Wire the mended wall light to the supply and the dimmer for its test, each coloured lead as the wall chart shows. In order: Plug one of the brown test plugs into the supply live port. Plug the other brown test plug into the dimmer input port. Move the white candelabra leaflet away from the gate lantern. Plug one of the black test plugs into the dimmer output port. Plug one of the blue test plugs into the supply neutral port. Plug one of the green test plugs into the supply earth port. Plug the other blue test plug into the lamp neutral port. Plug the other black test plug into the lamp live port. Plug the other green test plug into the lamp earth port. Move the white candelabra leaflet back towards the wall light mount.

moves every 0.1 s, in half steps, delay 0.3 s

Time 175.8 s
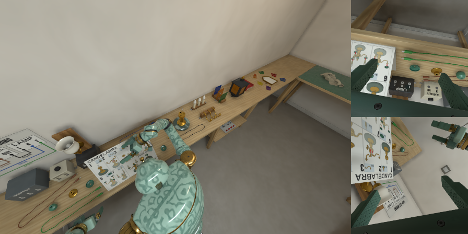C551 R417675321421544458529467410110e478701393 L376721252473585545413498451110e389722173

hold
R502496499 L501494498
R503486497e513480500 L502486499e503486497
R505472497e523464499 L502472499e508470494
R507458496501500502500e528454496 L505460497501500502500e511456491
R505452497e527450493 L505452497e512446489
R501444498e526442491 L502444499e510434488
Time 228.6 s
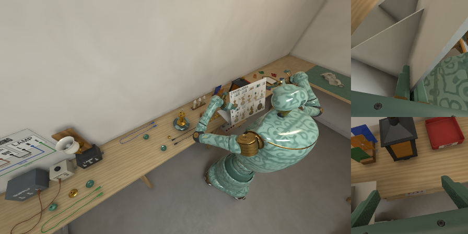C551 R729690497466578552584500555110e773687413 L621692425586550512539450423003e541701366

B496469500
B496471500
B497473500
B497475500
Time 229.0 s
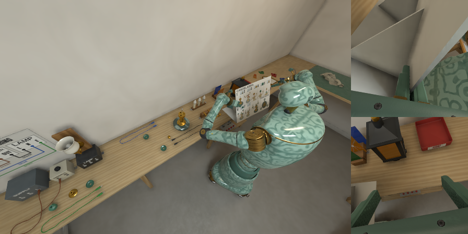C551 R742690503466578553584500555110e786687420 L634692432586550511539450423003e554701372

B497477500
B497479499
B498480499
B498482500
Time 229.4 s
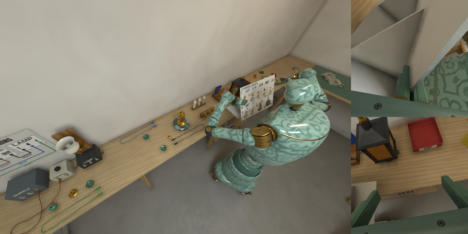C551 R752690509466578553584500555110e797687425 L644692437586550512539450423003e564701377

B498484500
B498487500
B498489500
B499491500
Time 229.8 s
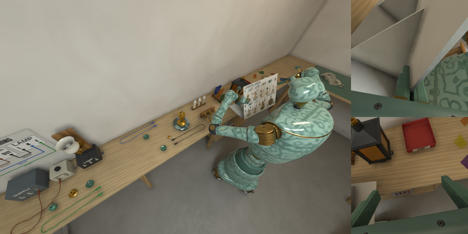C551 R760689512466578553584500555110e804687428 L652692440586550511539450423003e572701381

B499492500
B500495500
B500497500
hold
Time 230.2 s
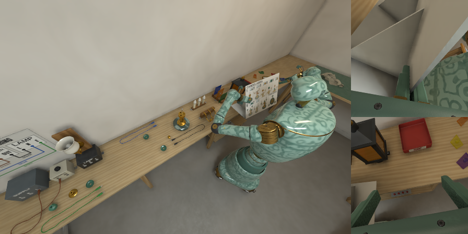C551 R765689514466578553584500554110e809687430 L656692442586550511539450423003e576701383

hold
L489512517
L474526538
L463540556
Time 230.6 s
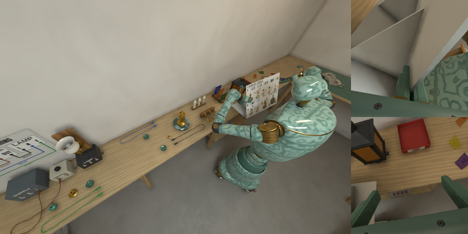C551 R766689515466578553584500555110e810687431 L658692443586550511539450423003e578701384

L456546564
L455556566
L458564565502496499500
L463574556
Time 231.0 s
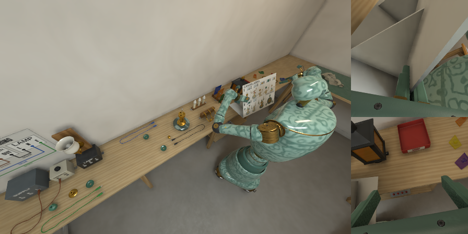C551 R766689515466578553584500554110e810687431 L653697450586549511538450423003e579702385

L470580545
L478586531
L488584519
L495568509
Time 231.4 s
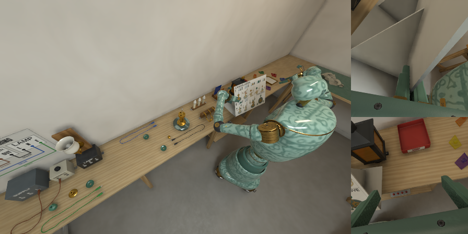C551 R766689515466578553584500554110e810687431 L644711463586549511539450423003e584705389

L497550503
L500526500
hold
hold
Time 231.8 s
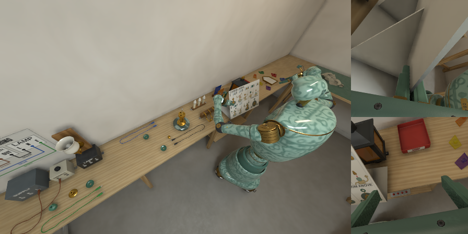C551 R766689515466578553584500554110e810687431 L641728468586550512539450423003e589710390

hold
L501500498500500500540
L501500498500500500540
L501500498500500500534
hold
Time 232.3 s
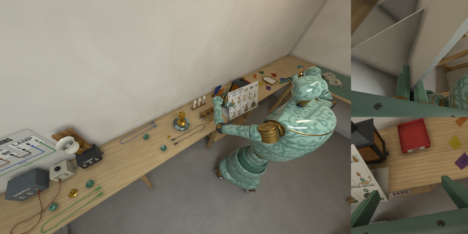C551 R766689515466578553584500554110e810687431 L641731468586550512540450423003e590711390

L490492499
L472482496
L454472493
L440464491
